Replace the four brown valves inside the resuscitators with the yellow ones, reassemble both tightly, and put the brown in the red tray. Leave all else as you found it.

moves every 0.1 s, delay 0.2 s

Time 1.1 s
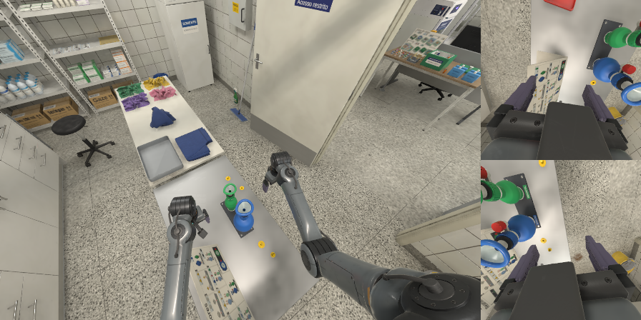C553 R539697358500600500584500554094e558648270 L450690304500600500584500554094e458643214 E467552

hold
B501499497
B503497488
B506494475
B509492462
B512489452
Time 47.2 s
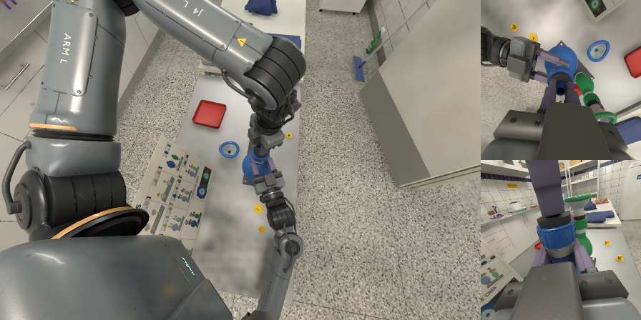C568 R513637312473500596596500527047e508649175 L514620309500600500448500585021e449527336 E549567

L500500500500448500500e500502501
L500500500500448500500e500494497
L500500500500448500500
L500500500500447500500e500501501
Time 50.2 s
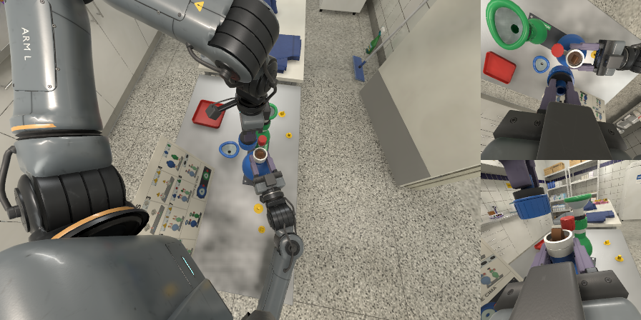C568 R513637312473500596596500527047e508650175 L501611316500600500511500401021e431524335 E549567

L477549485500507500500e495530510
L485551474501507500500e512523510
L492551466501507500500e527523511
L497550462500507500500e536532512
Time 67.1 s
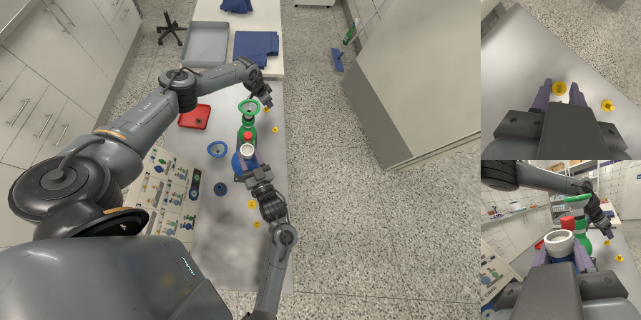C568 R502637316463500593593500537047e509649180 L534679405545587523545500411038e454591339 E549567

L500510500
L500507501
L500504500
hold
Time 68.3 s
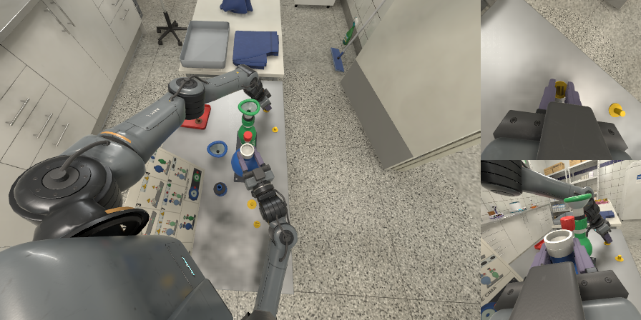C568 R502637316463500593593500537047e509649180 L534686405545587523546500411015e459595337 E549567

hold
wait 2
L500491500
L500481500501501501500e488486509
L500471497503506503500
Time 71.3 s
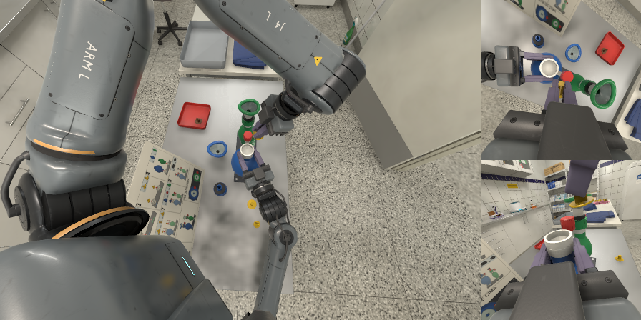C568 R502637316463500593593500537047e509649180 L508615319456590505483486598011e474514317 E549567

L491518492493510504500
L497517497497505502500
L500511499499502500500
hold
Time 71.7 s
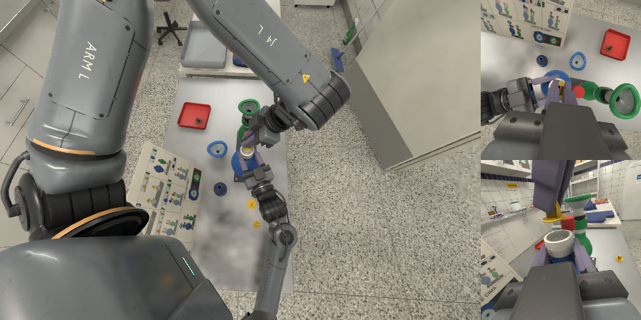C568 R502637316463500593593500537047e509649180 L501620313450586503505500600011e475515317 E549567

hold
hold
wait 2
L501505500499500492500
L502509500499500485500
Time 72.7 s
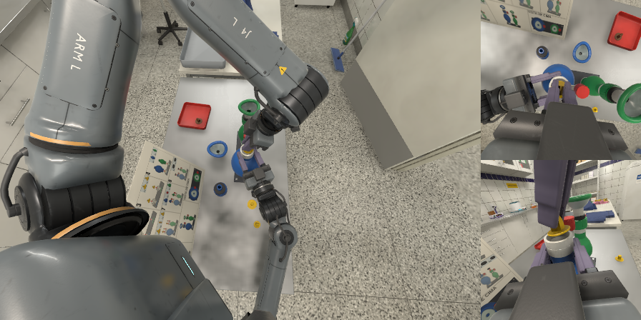C568 R502637316463500593593500537047e509649180 L501624313464593502505500600011e465516324 E549567

L497503500
L497501500500500502500
L499501500500500507500
L502501500500500513500
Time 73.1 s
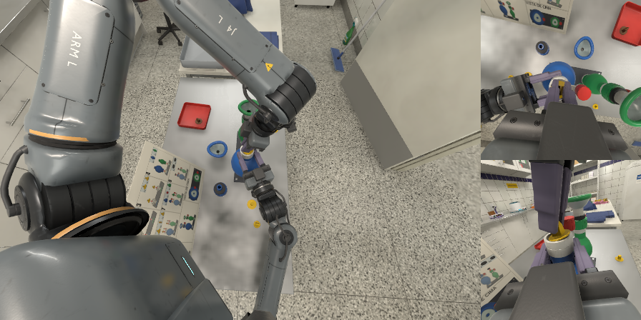C568 R502637316463500593593500537047e509649180 L501626313469595502505500600011e461518327 E549567

L504502500501500514500
L504502500501500511500
L501502500501500506500
L500503500
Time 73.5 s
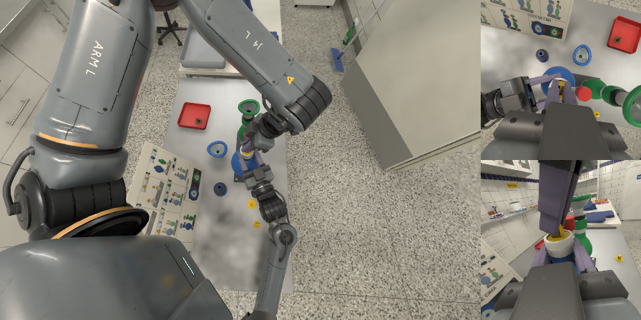C568 R502637316463500593593500537047e509649180 L501627313455589502505500600011e472520322 E549567

L500502500500500500500
hold
hold
L501500500500500500523
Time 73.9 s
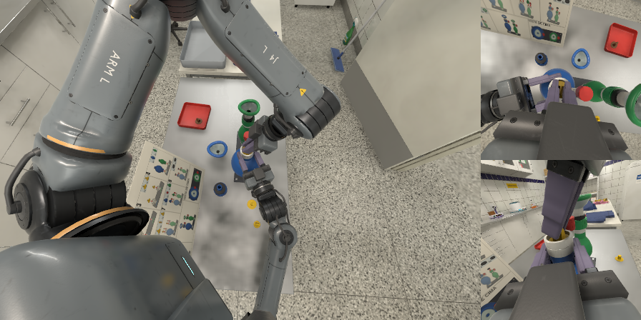C568 R502637316463500593593500537047e509649180 L501628313450587503505500600011e477521320 E549567

hold
L500500500
hold
hold
hold
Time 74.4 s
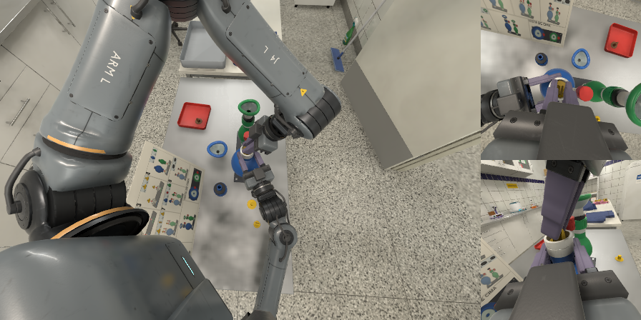C568 R502637316463500593593500537047e509649180 L501628313450587503505500600023e477521320 E549567

L500496500
L500488500
L500484500
L500486500
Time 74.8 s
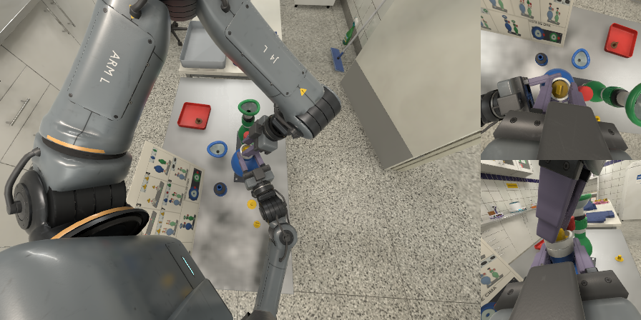C568 R502637316463500593593500537047e509649180 L501627313450587503505500600034e477521320 E549567

L500491500
hold
hold
hold
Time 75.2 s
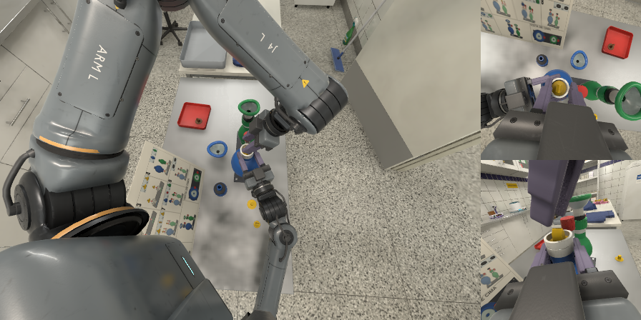C568 R502637316463500593593500537047e509649180 L501621313450587503505500600034e475517319 E549567

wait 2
L500490500500500500505e498492494
L500479500e494481487
L495470502e488473483
L488467503e482474486
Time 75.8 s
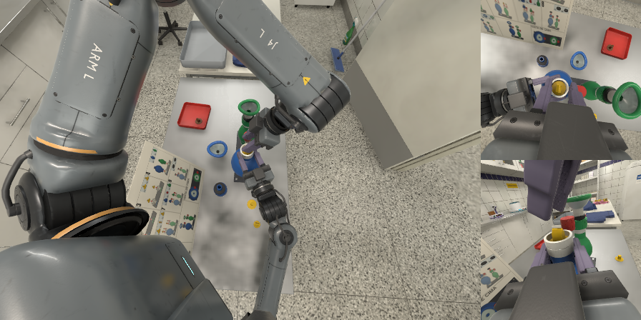C568 R502637316463500593593500537047e509649180 L501618313450587503505500600034e474516318 E549567

L481474505
L476486505
L475502501498503499500
L477517495495508496500
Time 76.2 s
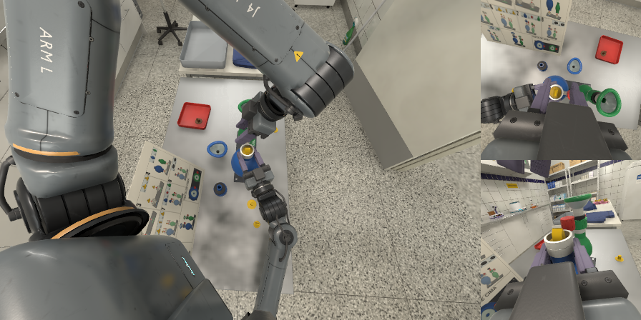C568 R502637316463500593593500537047e509649180 L494606315450587503505500600039e464505313 E549567

L479532488493513493500e475516526
L481543482491518491500e478525531
L484549478490522489500e480534534
L488550478490524487500e482543535
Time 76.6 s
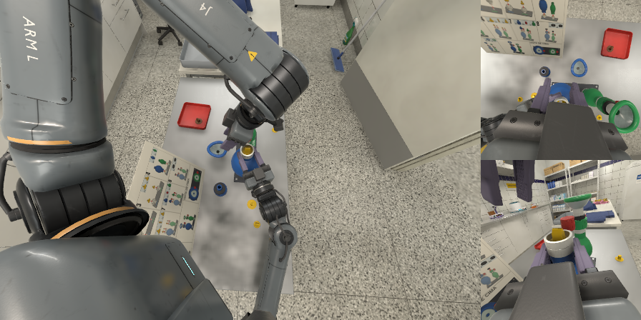C568 R502637316463500593593500537047e509649180 L485616311457590502520507598039e455508320 E549567

L489551478491526487500e484550536
L490548479492526487500e486555531
L493536484495519490500e491541520
L496524491497512493500e493527511
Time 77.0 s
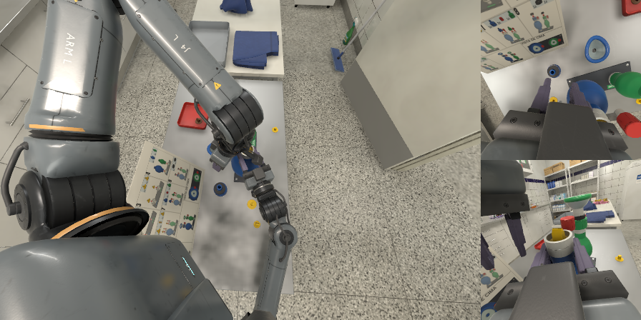C568 R502637316463500593593500537047e509649180 L479638301476597502557513581039e448526335 E549567

L498518494498509495500e494524509
L497517494498508496500e495523507
L498518492498509495500e492531508
L497523492499510494500e484549511
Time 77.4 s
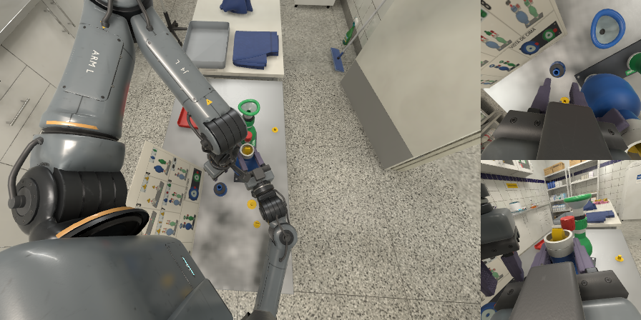C568 R502637316463500593593500537047e509649180 L478649297486599501572510568039e445541342 E549567

L495534491499514493500e485553508
Re501500500 L495542490499516492500e486546504
L497537493499512494500e490533500
L498528497500506497500
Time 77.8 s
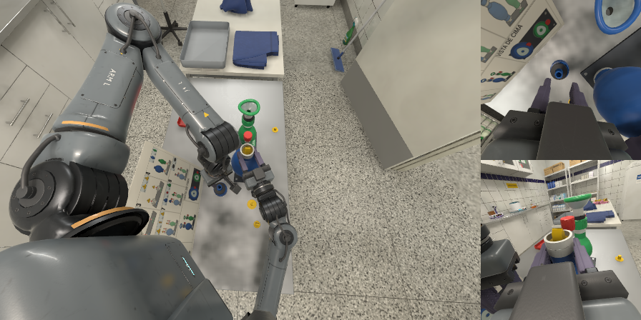C568 R502637316463500593593500537047e509649180 L476664293497600500586503551039e439564346 E549567

L500517500500502498500
L500509500500501499500
hold
hold
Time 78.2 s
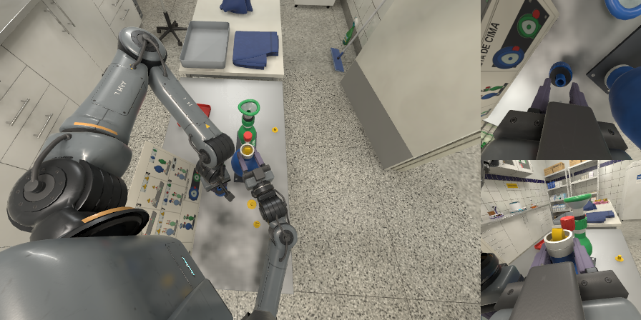C568 R502637316463500593593500537047e509649180 L475673292500600500589500546039e437571346 E549567

hold
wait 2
L500509500
L499517500e496516499
L499515500e494517498
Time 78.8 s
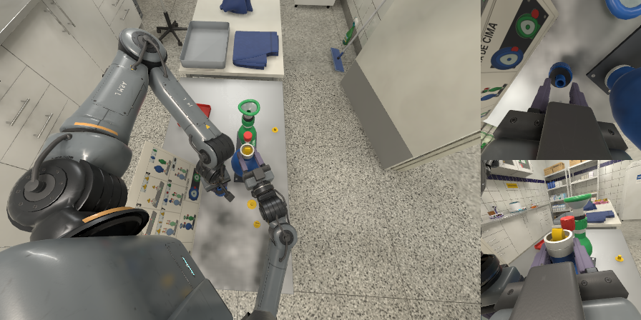C568 R502637316463500593593500537047e509649180 L475674292500600500589500546039e437572346 E549567

L500510500e496511499
Le498506499
hold
L500500500
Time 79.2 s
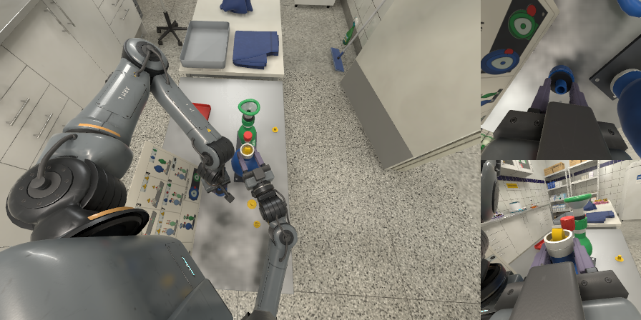C568 R502637316463500593593500537047e509649180 L475679292500600500589500546039e436577345 E549567

L499500500500500500461
hold
L500500500
hold
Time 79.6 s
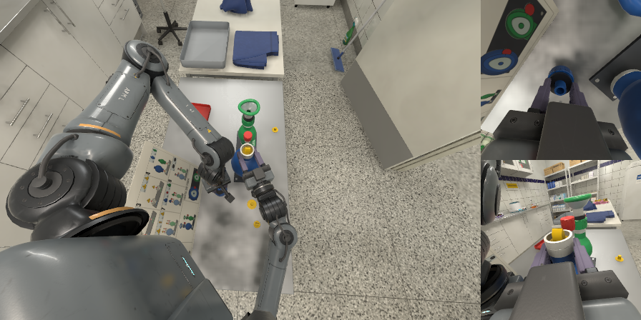C568 R502637316463500593593500537047e509649180 L475679292500600500589500546039e435577345 E549567

hold
hold
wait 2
L500492500
L500481500
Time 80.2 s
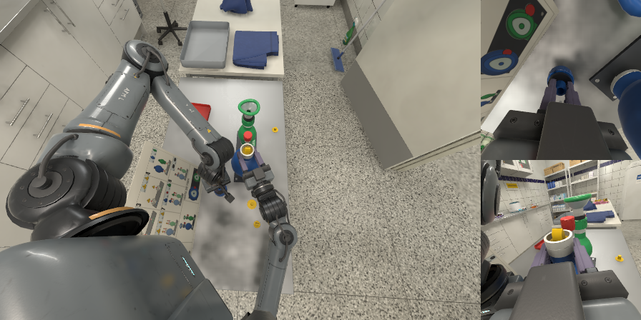C568 R502637316463500593593500537047e509649180 L475679292500600500589500546021e435577345 E549567

L500471505
L500464511
L499459522
L498456532500498500500
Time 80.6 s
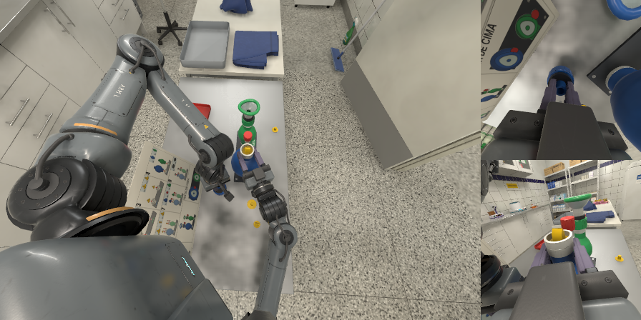C568 R502637316463499593593500537047e509649180 L475672293500600500589500546021e434573346 E549567

L498459536500486500500
L498464536500472501500e465477493
L499469534500462501500e472479493
L499473532500456500500e476488492
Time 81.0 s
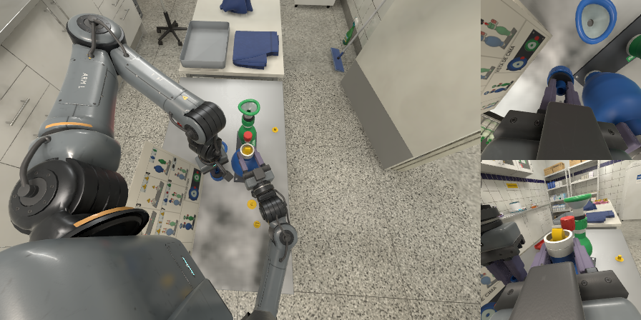C568 R502637316463500593593500537047e509649180 L474653305501600500585499553021e417562344 E549567

L498476529500454500500e483489492
L499476528500454500500e487489493
L501476527500453500500e489493495
L501477525500453501500e495487496
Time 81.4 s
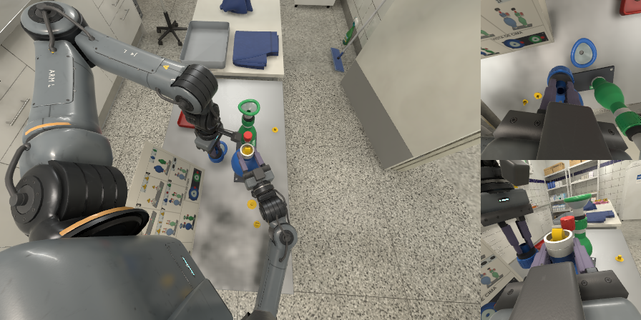C568 R502637316463500593593500537047e509649180 L473640320500600500528500596021e405554340 E549567

L502477523501453501500e498482497
L503476522501453500500e499479495
L505475518500453500500e501477495
L508474515500453500500e505477496
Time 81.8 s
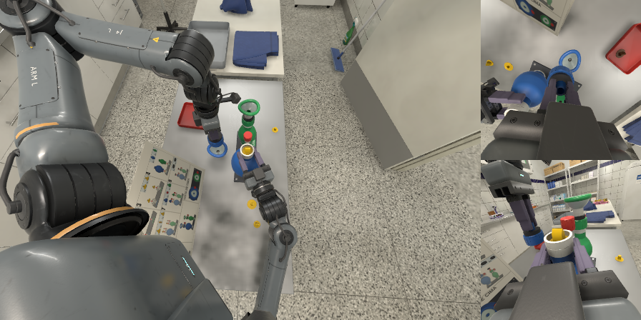C568 R502637316463500593593500537047e509649180 L474631330500600500466500594021e403550339 E549567

L511474510500453500500e509478497
L514475505500454500500e512479498
L516477498500455500500e516480498
L519479491500455500500e518480498
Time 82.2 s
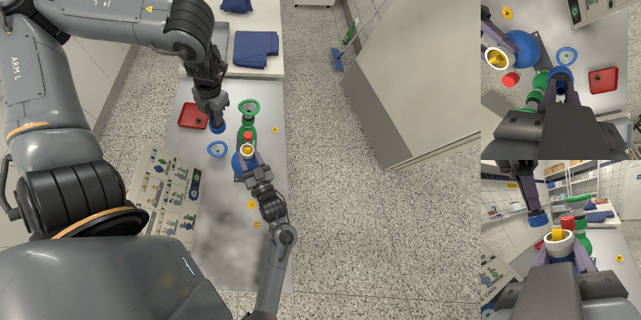C568 R502637316463500593593500537047e509649180 L477619337500600500412501548021e405540337 E549567

L521481485500454500500e520475495
L521485480500453500500e522476495
L521487477500452500500e522482497
L522489475500453500500e524486498
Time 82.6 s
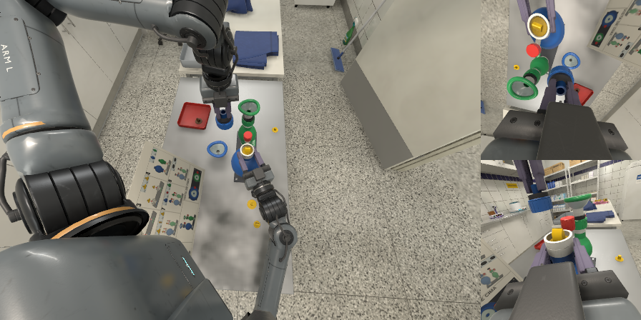C568 R502637316463500593593500537047e509649180 L485610333500600500402500481021e412530335 E549567

L524491473499454500500e525480493
L524494473499455499500e526479491
L522500476500460499500e525488495
L519508479500467500500e524497500
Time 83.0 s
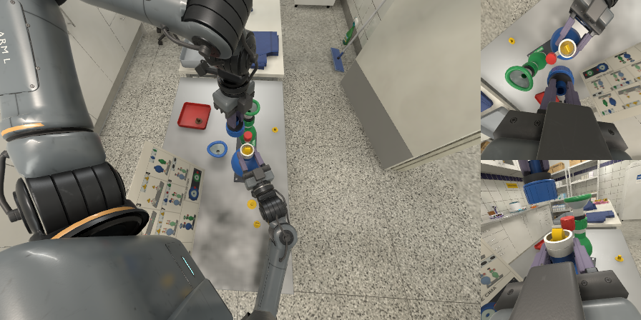C568 R502637316463500593593500537047e509649180 L495605322500600500438500422021e423522333 E549567

L512516486499476500500e519504503
L506520494499484500500e511507505
L501517498500492499500
L500510500
